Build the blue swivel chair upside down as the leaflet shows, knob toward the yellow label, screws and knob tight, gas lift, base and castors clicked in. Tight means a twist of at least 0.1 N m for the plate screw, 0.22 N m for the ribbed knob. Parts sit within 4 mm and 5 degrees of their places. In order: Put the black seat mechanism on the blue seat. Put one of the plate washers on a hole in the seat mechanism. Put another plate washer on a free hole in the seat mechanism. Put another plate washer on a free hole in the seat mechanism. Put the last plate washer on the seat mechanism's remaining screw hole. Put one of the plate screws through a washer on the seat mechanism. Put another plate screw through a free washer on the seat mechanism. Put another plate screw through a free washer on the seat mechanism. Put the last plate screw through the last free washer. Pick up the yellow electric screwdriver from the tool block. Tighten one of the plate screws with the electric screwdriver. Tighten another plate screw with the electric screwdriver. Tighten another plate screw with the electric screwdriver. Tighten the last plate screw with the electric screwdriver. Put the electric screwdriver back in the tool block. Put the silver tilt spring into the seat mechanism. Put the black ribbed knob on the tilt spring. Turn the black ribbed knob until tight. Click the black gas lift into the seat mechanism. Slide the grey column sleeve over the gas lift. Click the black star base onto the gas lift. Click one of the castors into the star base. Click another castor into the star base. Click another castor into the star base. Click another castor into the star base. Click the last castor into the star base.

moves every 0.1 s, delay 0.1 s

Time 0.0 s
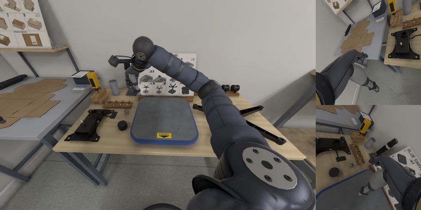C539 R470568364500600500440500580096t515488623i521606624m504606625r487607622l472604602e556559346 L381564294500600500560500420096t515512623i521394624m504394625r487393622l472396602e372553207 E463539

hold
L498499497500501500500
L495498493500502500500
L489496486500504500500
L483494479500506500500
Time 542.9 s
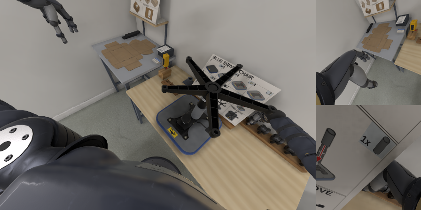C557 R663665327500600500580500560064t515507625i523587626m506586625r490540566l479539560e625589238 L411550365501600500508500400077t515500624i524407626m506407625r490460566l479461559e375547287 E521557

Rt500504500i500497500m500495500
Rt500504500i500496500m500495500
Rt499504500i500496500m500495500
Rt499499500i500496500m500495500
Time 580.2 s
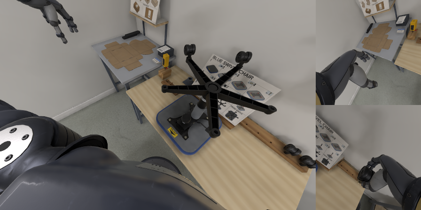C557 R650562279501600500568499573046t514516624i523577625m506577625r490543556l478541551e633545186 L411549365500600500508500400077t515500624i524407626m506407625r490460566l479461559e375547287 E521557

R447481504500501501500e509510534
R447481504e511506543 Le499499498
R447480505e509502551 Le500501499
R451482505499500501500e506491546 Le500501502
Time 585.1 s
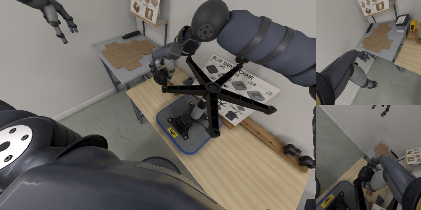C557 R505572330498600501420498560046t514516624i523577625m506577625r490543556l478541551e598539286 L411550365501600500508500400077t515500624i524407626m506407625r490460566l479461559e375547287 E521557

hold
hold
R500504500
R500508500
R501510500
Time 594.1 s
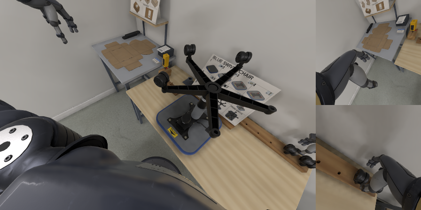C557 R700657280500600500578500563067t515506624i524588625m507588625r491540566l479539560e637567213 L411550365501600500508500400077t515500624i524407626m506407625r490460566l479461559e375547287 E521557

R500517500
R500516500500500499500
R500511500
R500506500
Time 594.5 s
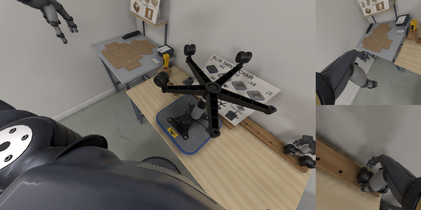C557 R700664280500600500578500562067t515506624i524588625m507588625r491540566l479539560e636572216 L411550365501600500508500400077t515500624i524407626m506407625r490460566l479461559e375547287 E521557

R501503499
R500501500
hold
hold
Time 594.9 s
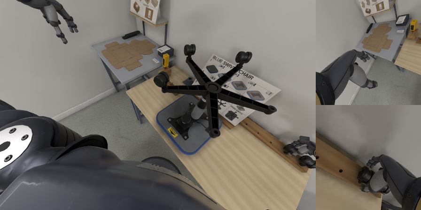C557 R700666280500600500578500562067t515506624i524588625m507588625r491540566l479539560e635573217 L411550365501600500508500400077t515500624i524407626m506407625r490460566l479461559e375547287 E521557

Rt500506500i500495500m500496500
Ri500494500m500495500
Rt500506500i500494500m500495500
Rt500505500i500495500m500495500
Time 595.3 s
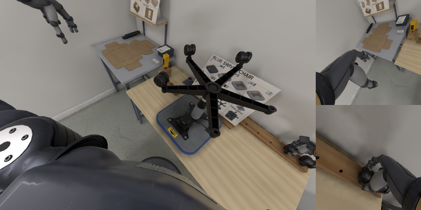C557 R700666280500600500578500562058t515511624i524583625m507584625r491540566l479539560e635573217 L411550365501600500508500400077t515500624i524407626m506407625r490460566l479461559e375547287 E521557

Rt499500500i500495500m500495500
Rt500499500i500495500m500495500
Rt500499500i500495500m500495500
Ri499500500m500495500
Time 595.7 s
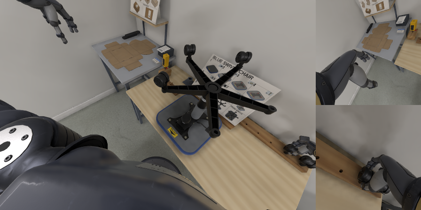C557 R700665280500600500578500562052t515511624i524577625m507578625r491540566l479539560e635573217 L411550365501600500508500400077t515500624i524407626m506407625r490460566l479461559e375547287 E521557

Ri500501500m500496500
Rt500510500i499496500
Rt502529496i499486498m499489497r500501498l500501498
Rt503544488i498478495m499481493r500500497l501500497
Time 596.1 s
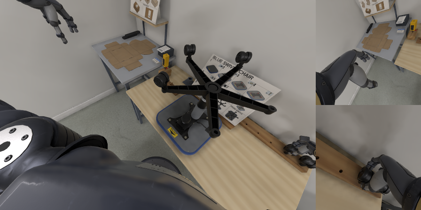C557 R700665280501600500578500562049t515512624i524576625m507576625r491540566l478539559e635573217 L411550365501600500508500400077t515500624i524407626m506407625r490460566l479461559e375547287 E521557

Rt504547483i498476493m499478491l501501497
Rt505548482i498474492m499475490r500500497l501501497
Rr499500497
Rl500500498
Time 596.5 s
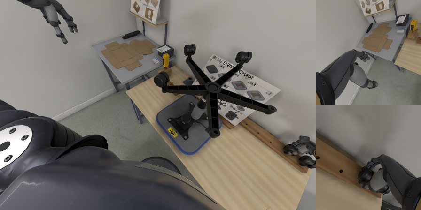C557 R700665280500600500578500562046t515514624i524575625m506576625r491540562l479540555e635573217 L411550365501600500508500400077t515500624i524407626m506407625r490460566l479461559e375547287 E521557

Rr500500497l500500498
Rt504541487i498478494m499478492l500500498
R500497500t503535491i498481496m499481494r500501497l500501498
R500494500l500501498
R500488499
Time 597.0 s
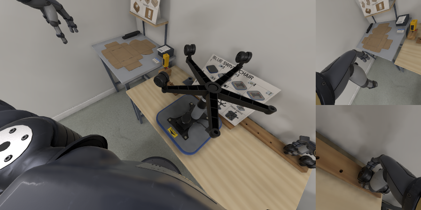C557 R700665280500600500578500563046t515514624i524575625m506576625r490540558l479540553e635573217 L411550365501600500508500400077t515500624i524407626m506407625r490460566l479461559e375547287 E521557

R500483500r500501499l500501499
R497477501500498500500
R493471503500496500500
R488466505500493500500t504540488i498478494m500479492r499501499
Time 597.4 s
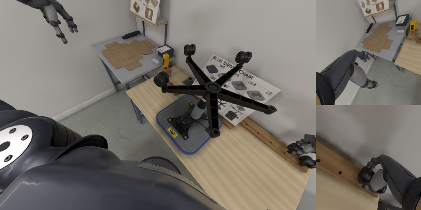C557 R700658280501600500577500563047t515514624i524575626m506575626r490542557l478542551e636568213 L411550365500600500508500400077t515500624i524407626m506407625r490460566l479461559e374547287 E521557

R483462508500490501500t504544485i498476493m500477491
R478459511500487501500t505548483i498474493m499475490r500501499
R473456513500485500500
R471455513500484500500
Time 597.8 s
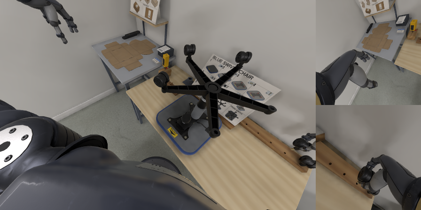C557 R693643283500600500568500574046t514514624i524575625m507575626r490542556l478542551e637560205 L411550365500600500508500400077t515500624i524407626m506407625r490460566l479461559e374547287 E521557

R471455513500484501500
R470456513500484501500
R468457513500484501500
R467458512500485501500
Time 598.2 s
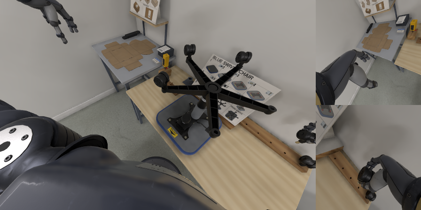C557 R681623289501600500549500587046t514514624i524574626m507575626r490543556l478542551e637554197 L411550365500600500508500400077t515500624i524407626m506407625r490460566l479461559e375547287 E521557

R467458512500485501500t507548482
R466458512500485501500
R466458512500486501500
R466459511500485501500
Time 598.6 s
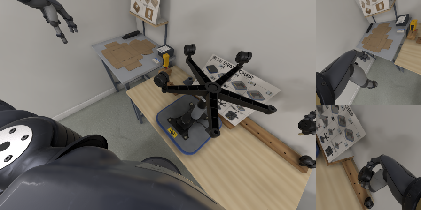C557 R666605294501600500528500596046t515514624i525575626m507575626r490543556l478542551e636552195 L411550365500600500508500400077t515500624i524407626m506407625r490460566l479461559e375547287 E521557

R464461510500485501500
R462463509500485500500
R460464508500484500500
R458466507500484501500e502495511 Le499500500
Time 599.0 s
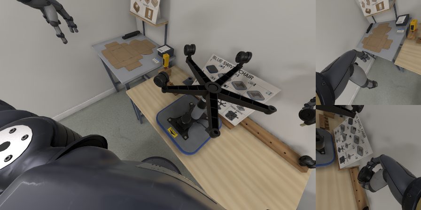C557 R651588298501600500506500600046t515514624i525575626m507575626r490543556l478542551e636551196 L411550365500600500508500400077t515500624i524407626m506407625r490460566l479461559e375547287 E521557

R456468506500484501500
R455469506500484501500
R455473505499484501500
R455478505499486500500
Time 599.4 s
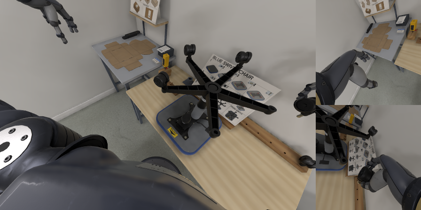C557 R632574300500600500482500598046t515514624i525575626m507575626r490543556l478542551e637549201 L411550365500600500508500400077t515500624i524407626m506407625r490460566l479461559e375547287 E521557

R457484505500488500500
R463492505500491501500
R471498503500493501500
R482502502
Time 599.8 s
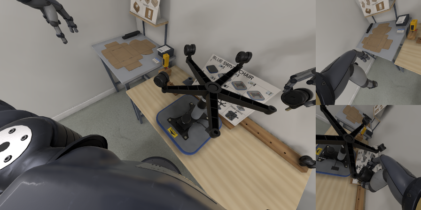C557 R614567302500600500464500593046t515514624i525575626m507575626r490543556l478542551e638548209 L411550365500600500508500400077t515500624i524407626m506407625r490460566l479461559e375547287 E521557

R491504501500498500500
hold
hold
R500500500
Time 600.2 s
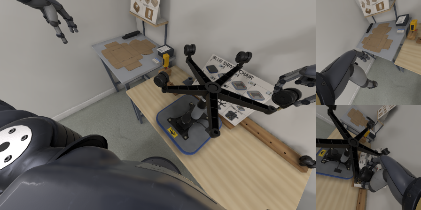C557 R608568303500600500460500592046t515514624i525575626m507575626r490543556l478542551e638549210 L411550365500600500508500400077t515500624i524407626m506407625r490460566l479461559e375547287 E521557

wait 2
R500500501500500501500
R500501503501500502500
R500502505
R500503505501500501500
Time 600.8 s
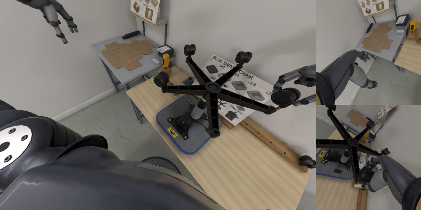C557 R608569304499600500460499592046t515514624i525575626m507575626r490543556l478542551e638549210 L411550365501600500508500400077t515500624i524407626m506407625r490460566l479461559e375547287 E521557

R499505503501500501500
R500506501
R500506500
R500504500
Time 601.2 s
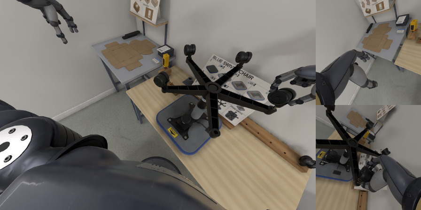C557 R608571305497600501461498592046t515514624i525575626m507575626r490543556l478542551e639549210 L411550365501600500508500400077t515500624i524407626m506407625r490460566l479461559e375547287 E521557

R500502500t507548482i496474492
hold
hold
hold
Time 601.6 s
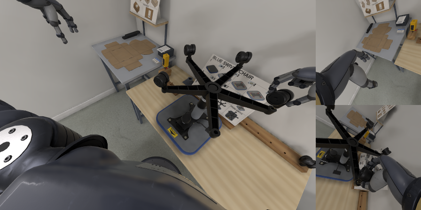C557 R608572305497600501461498592046t516514624i523575626m506575626r490543556l478542551e638550210 L411550365501600500508500400077t515500624i524407626m506407625r490460566l479461559e375547287 E521557

hold
hold
R499499499t504548482
hold
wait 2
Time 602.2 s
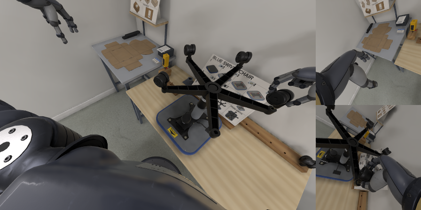C557 R608572305498600502460498592046t516514624i522575626m506575626r490543556l478542551e638550210 L411550365500600500508500400077t515500624i524407626m506407625r490460566l479461559e375547287 E521557

R500504499
R499508499
R499510499t504548482m500475489
R500511499
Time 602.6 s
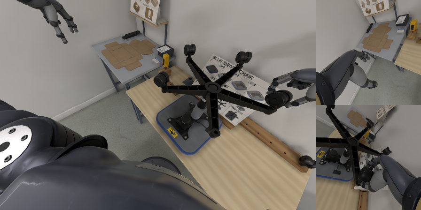C557 R608574305498600502460497592046t516514624i522575626m506575626r490543556l478542551e638550210 L411550365501600500508500400077t515500624i524407626m506407625r490460566l479461559e375547287 E521557

R500510500
R500513500
R500516500
R500518500m499476491
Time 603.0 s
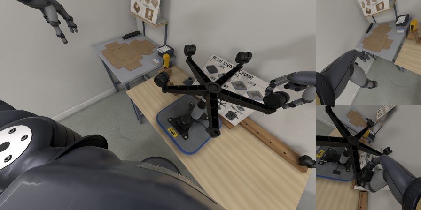C557 R608576306498600503461496592046t515514624i522575625m506575625r490543556l478542551e639551209 L411550365501600500508500400077t515500624i524407626m506407625r490460566l479461559e375547287 E521557

R500518499
hold
hold
hold
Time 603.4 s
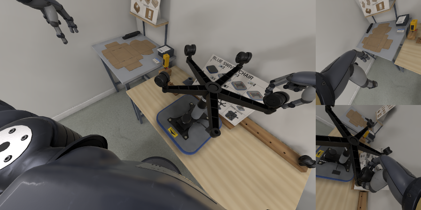C557 R609576306498600504461496592046t513514624i522574625m505575625r490543556l478542551e639551209 L411550365501600500508500400077t515500624i524407626m506407625r490460566l479461559e375547287 E521557

R501513500
R501508500
R501502500e500496499 Le499500501
R501498499
R501495499
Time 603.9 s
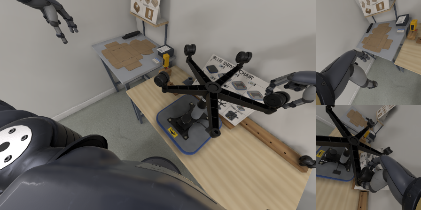C557 R608576305498600502461497592046t514514624i522575625m505575625r490543556l478542551e639550209 L411550365501600500508500400077t515500624i524407626m506407625r490460566l479461559e375547287 E521557

R500494499
R500494500
hold
hold
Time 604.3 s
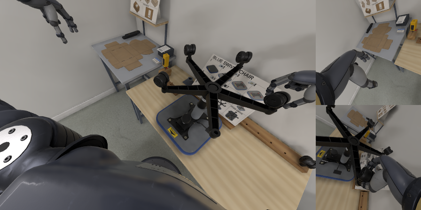C557 R608575305497600501460498592046t514514624i522575625m505575626r490543556l478542551e638549209 L411550365500600500508500400077t515500624i524407626m506407625r490460566l479461559e374547287 E521557

R500494499
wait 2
R500497499t503538490i500480495m500482493
R500499499t501513498i500493499m500493498
Rt500499500i499501500m500501500
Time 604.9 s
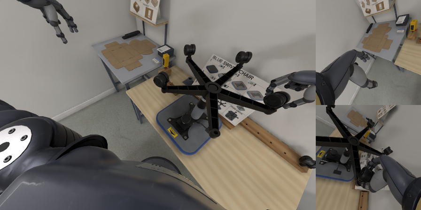C557 R608575305497600502460497592046t514514624i522575625m505575626r490543556l478542551e638549209 L411550365500600500508500400077t515500624i524407626m506407625r490460566l479461559e374547287 E521557

Rt500498500i499502500m500502500
Rt500497500i499503500m500503500
Rt500497500i500504500m500504500
Rt500492500i501511500m500511500r500500503l501498502
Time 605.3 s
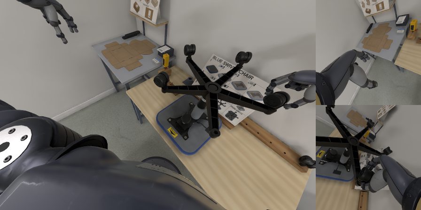C557 R608575305497600502461497592052t514511624i522578626m506577626r490543556l478542551e638549209 L411550365501600500508500400077t515500624i524407626m506407625r490460566l479461559e375547287 E521557

Rt501494500i501509500m500509500r500499504l500499503
Rt501497500i501505500r500498507l501498506
Rt501501500r500499504l500499504
Ri501500500r500500504
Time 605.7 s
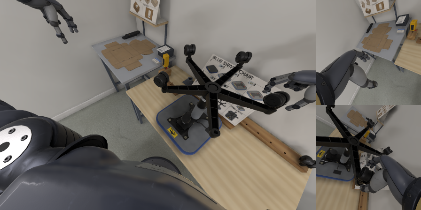C557 R608575305497600502461498592068t515504624i523587626m506587626r490541560l478540554e638549209 L411550365501600500508500400077t515500624i524407626m506407625r490460566l479461559e375547287 E521557

Rr500500502l500500502
Rt500501500r500500502
Rr500500502
Rl500500501
R501500501r500499501
hold
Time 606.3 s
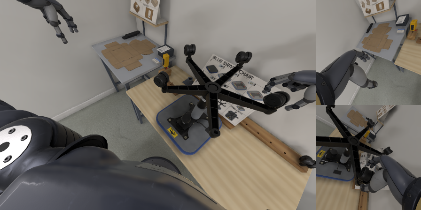C557 R608575305497600502461498592066t515506624i524587626m506587626r490541565l478540559e638549209 L411550365501600500508500400077t515500624i524407626m506407625r490460566l479461559e375547287 E521557

R500501500l501500501
hold
hold
R500495500
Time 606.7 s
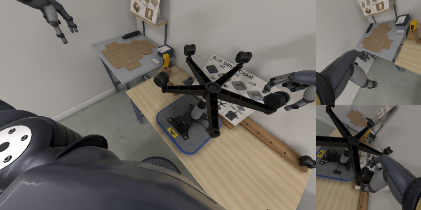C557 R608575305497600502461498592066t515506624i524587626m506587626r490540566l479539560e638550209 L411550365501600500508500400077t515500624i524407626m506407625r490460566l479461559e375547287 E521557

R500490500
R500483500
R501478499
R505478498500501500500
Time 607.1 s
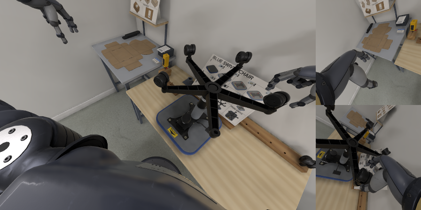C557 R608570305497600502461497592066t515506624i524587626m506587626r490540566l479539560e638549210 L411550365501600500508500400077t515500624i524407626m506407625r490460566l479461559e375547287 E521557

R512483498500502500500
R521494496500503500500
R530505494500504500500
R538517491500507500500
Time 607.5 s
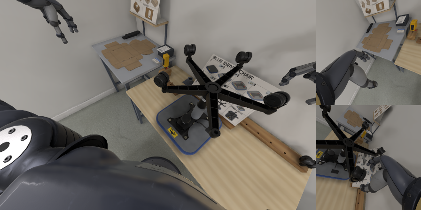C557 R615565304498600502464497593066t515506624i524587626m506588626r490540566l479539560e639548210 L411550365501600500508500400077t515500624i524407626m506407625r490460566l479461559e375547287 E521557

R543525490500509500500
R545528491500511500500
R546529491500513499500
R546530491499514499500
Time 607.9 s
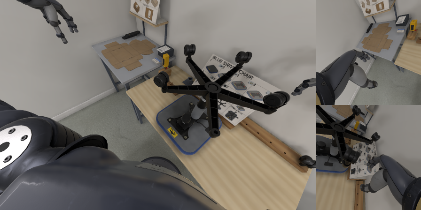C557 R633575300497600502478497597066t515506624i524587626m506588626r490540566l479539560e637550202 L411550365501600500508500400077t515500624i524407626m506407625r490460566l479461559e375547287 E521557

R545529492500515500500
R544530492500516499500
R544531490500516499500
R542532489500514499500
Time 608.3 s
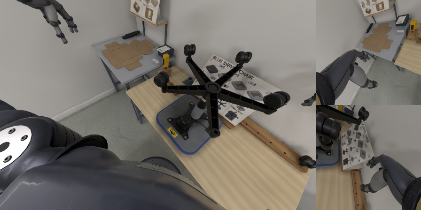C557 R653589297498600502500498600066t515506624i524587626m506588626r490540566l479539560e636550196 L411550365501600500508500400077t515500624i524407626m506407625r490460566l479461559e375547287 E521557

R540533488500514499500
R538535485500513499500
R537536483499513500500
R536537483499512500500
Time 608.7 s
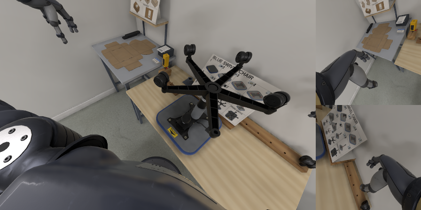C557 R671604291499600501521499598066t515506624i524587626m506588626r490540566l479539560e636551194 L411550365501600500508500400077t515500624i524407626m506407625r490460566l479461559e375547287 E521557

R535538483500512499500
R534538482500513499500
R534537480500513499500
R533537480500514499500
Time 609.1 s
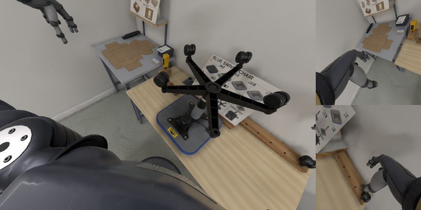C557 R686620283499600501539499592066t515506624i524587626m506588626r490540566l479539560e636553195 L411550365501600500508500400077t515500624i524407626m506407625r490460566l479461559e375547287 E521557

R532538479499516500500
R532538477499517500500e502508512
R531538477500518499500e502508514
R530536478500517499500
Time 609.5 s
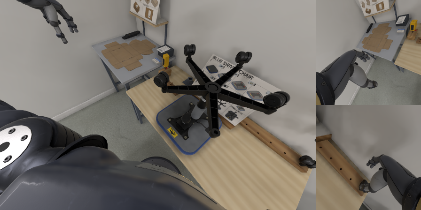C557 R700637273499600500560500580066t515506624i524587626m506588626r490540566l479539560e637557200 L411550365501600500508500400077t515500624i524407626m506407625r490460566l479461559e375547287 E521557

R527535479500516499500
R522532483499513500500
R516527488499510500500
R509519493500506499500
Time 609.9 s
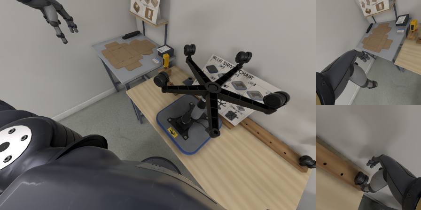C557 R711651265499600500576501566066t515506624i524587626m506588626r490540566l479539560e637564207 L411550365501600500508500400077t515500624i524407626m506407625r490460566l479461559e374547287 E521557

R505511496
R502505498500501500500
hold
hold
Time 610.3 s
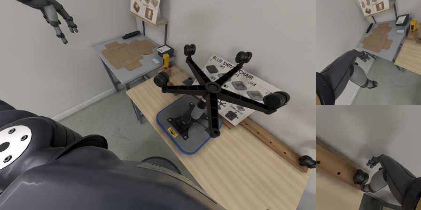C557 R713655264500600500578500562066t515506624i524587626m506588626r490540566l479539560e636568211 L411550365501600500508500400077t515500624i524407626m506407625r490460566l479461559e375547287 E521557

R499500501
hold
R500500500
hold
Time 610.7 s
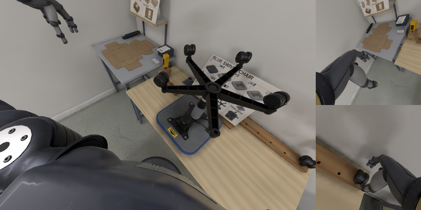C557 R713655264500600500578500562066t515506624i524587626m506588626r490540566l479539560e636568211 L411550365501600500508500400077t515500624i524407626m506407625r490460566l479461559e375547287 E521557

hold
R500503500
R500507500
R500512500
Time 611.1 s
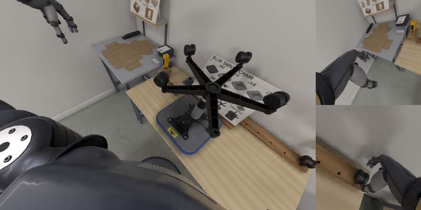C557 R713656264500600500578500562066t515506624i524587626m506588626r490540566l479539560e636569211 L411550365501600500508500400077t515500624i524407626m506407625r490460566l479461559e375547287 E521557

R500516500
R499518500
R500516500
R500511500
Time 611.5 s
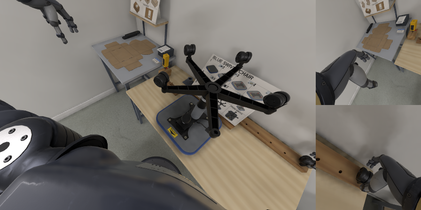C557 R713663264500600500578500562066t515506624i524587626m506588626r490540566l479539560e635574215 L411550365501600500508500400077t515500624i524407626m506407625r490460566l479461559e375547287 E521557

R500507500
hold
hold
hold
